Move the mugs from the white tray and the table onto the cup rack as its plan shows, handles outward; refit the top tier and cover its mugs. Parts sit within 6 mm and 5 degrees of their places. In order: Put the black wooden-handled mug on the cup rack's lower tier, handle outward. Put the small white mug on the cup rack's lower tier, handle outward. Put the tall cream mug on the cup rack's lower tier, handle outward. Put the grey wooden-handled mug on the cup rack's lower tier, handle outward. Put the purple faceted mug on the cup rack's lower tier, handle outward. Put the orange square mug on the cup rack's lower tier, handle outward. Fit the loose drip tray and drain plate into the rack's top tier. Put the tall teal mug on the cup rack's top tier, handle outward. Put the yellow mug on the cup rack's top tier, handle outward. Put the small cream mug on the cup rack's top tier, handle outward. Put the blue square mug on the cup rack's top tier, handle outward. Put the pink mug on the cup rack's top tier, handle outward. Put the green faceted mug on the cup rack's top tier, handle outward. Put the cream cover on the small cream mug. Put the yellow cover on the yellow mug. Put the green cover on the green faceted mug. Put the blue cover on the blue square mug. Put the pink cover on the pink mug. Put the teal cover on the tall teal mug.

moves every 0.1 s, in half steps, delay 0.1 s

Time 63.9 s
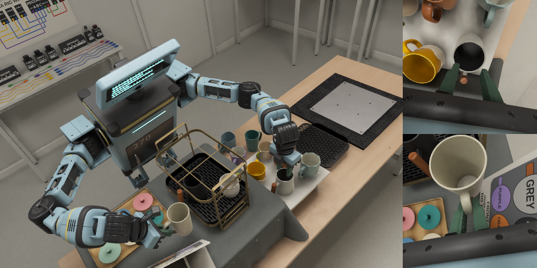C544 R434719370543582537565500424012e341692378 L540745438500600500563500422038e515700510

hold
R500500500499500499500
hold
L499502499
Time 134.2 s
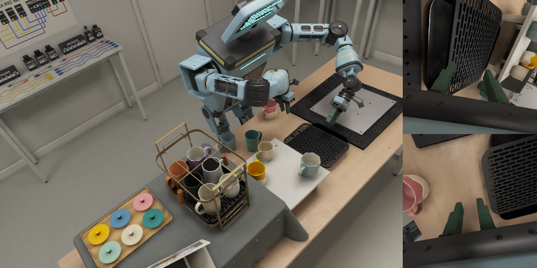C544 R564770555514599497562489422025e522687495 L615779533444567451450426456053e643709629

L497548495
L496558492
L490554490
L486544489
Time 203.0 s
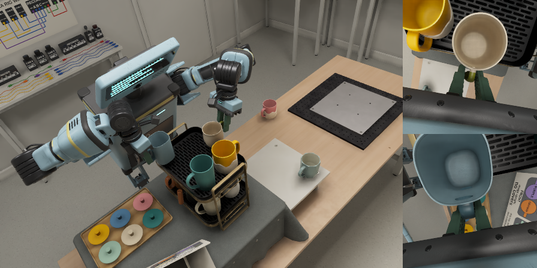C544 R421683418508599507568500426017e346649394 L485685445480597484433499574018e510662522

R521520519 L479520481
R510522509 L490524491
R504522504 L496524496
R501518501 L499518499
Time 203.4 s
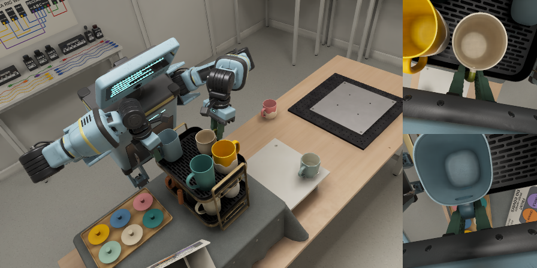C544 R427687423508599507568500426017e352649395 L480688440480597484433499574018e509663518

R500512500 L500512500e502500504
hold
hold
hold
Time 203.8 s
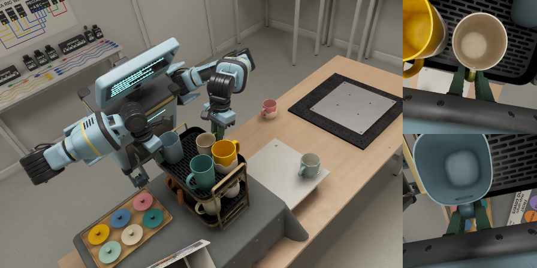C544 R427690423508599507568500426017e352650394 L480691440480597484433499574018e510664518

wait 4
R500502503 L500504500
R500504503 L501506499
R500504500 L501506499
R499504499500502500517 L501504499500498500517
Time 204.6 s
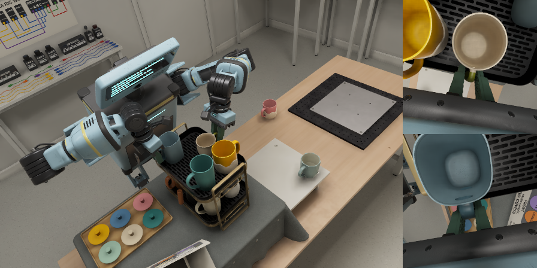C544 R427690423508599507568500426017e352650394 L480692440480597483433499574018e510664518

R500502500
hold
hold
L501500501
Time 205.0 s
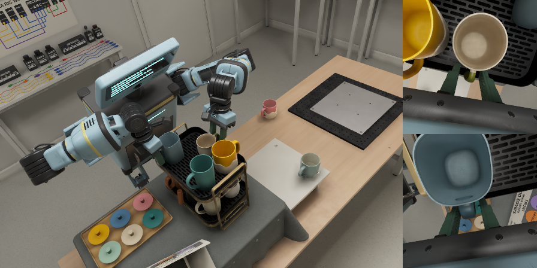C544 R427691423508599507567500426034e352651394 L480692440480597483432499574035e510664518

R497496497 L503496503
R494492495 L504492504
R488484489 L510486509
R482476484 L515478516
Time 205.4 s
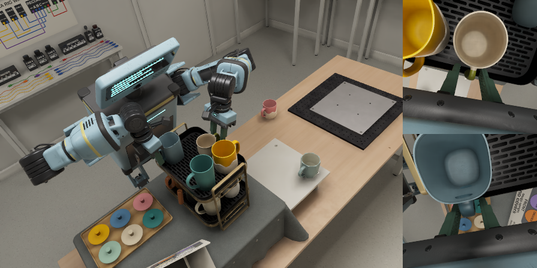C544 R426690422508599507567500426034e351651394 L480692440480597483432499574035e510664519

R473464476 L523468523
R466452470e466492505 L531464528
R466440470e468486509 L534464530
R470430473 L530468529
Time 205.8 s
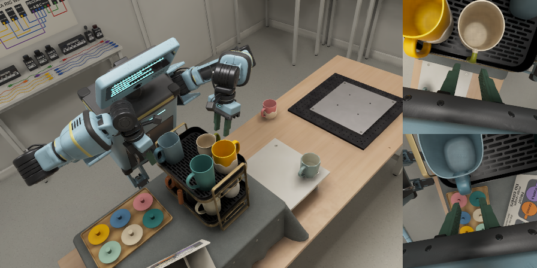C544 R421682417508599507567500426034e345650394 L485685445480597483432499574035e511663523

R479428481 L524476521
R488436489 L515488513
R496452496 L507494507
R499468499
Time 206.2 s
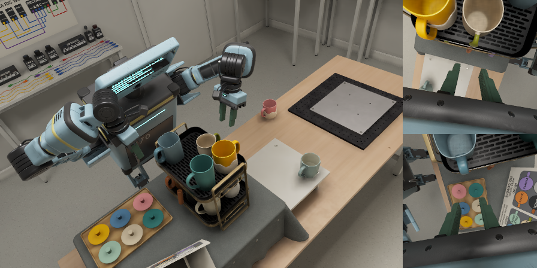C544 R416667413508599507567499426034e343646397 L490680450480597483432499574035e511662527

R500486500
R500496500
hold
hold
B500501500
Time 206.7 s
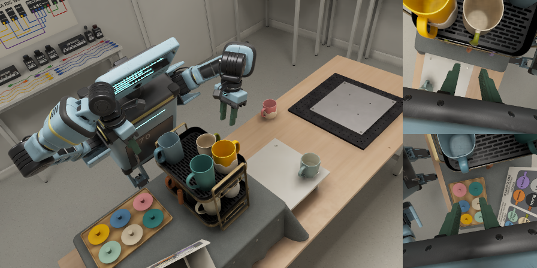C544 R416663413508599507567499426034e345645398 L491680450480597483432499574035e511662527

B499503501
B498507503
B497510505
B496514506
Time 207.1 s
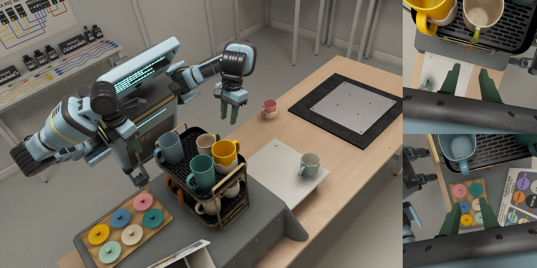C544 R417663414508599507568499426034e346645399 L492680452481597483432499573035e512662528

B495517508
B495520509
B494523510
B493525511
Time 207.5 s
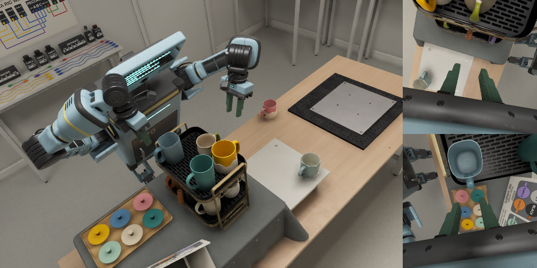C544 R424663422508599507569499428034e352645404 L498680462481597483430499572035e516662538

B492528513
B492530514
B491532515
B490534515
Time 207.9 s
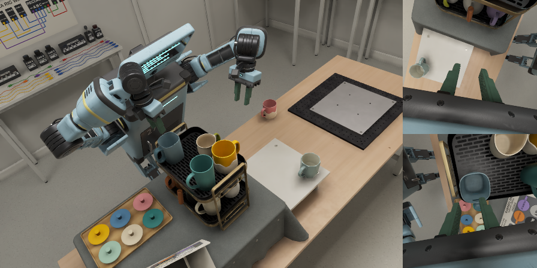C544 R435663435508599507572499431034e363645414 L507680477482597482427499569035e522662553

B490536516
B490537517
B489538517
B489538517
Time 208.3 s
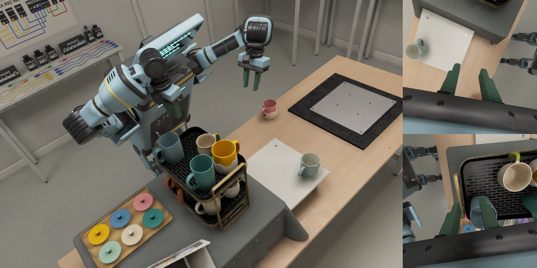C544 R447663452507599508576499435034e377645426 L518680497482597481424499565035e528662573

B489539518
B489539518
B489538517
B490537517
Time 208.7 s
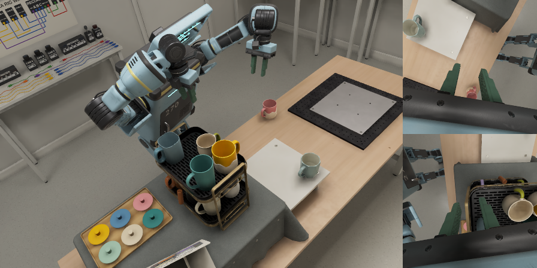C544 R460663470507599508579499439034e391645441 L528680520483597480421499561035e534662596

B490537517
B490536516
B490534515
B491532515
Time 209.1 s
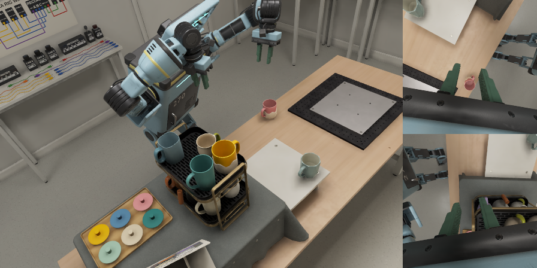C544 R471663488506599508582499443034e403645456 L536680541484597479418499557035e539662618

B492529514
B493527512
B493525511
B494522510
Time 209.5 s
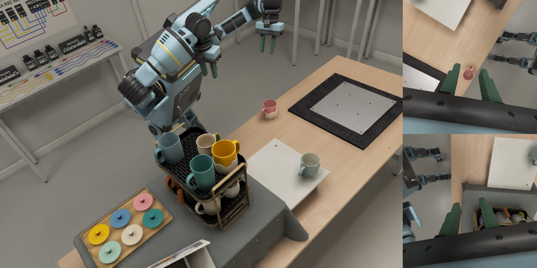C544 R479663503506599509584499446034e413645468 L542680558485597479415499553035e541662636

B495520509
B495517507
B496513506
B497509505
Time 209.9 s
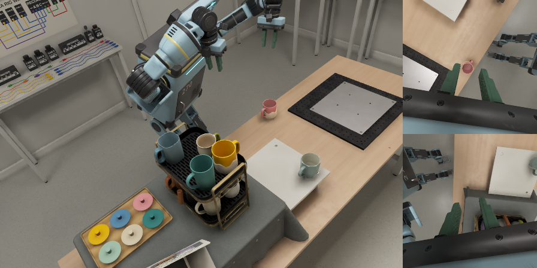C544 R484663513506599509586499448034e420645478 L546680570486597478414499551035e543662650

B499506503
hold
hold
hold
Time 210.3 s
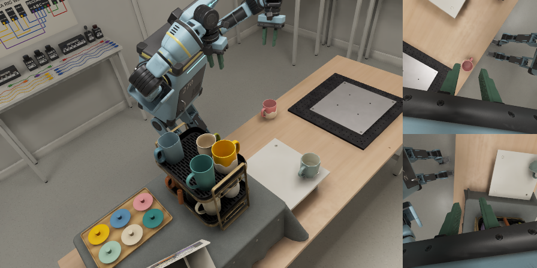C544 R485663515506599509586499449034e422645480 L546680572486597478414499551035e543662652

hold
hold
hold
hold
